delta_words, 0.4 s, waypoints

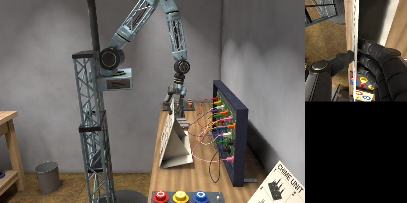R 101 482 1417, -23 96 -15, 97 22 -9, 0, tips 0 -14 175, 30 5 177, 0 6 177, -30 8 177. Base. Camera 753, -1 28 96, 100 5 0

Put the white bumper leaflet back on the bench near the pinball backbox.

R right 37 down 12 near 2 ccw 2 tipright 1t500524487i500487494m500487494r500489495 B500500500
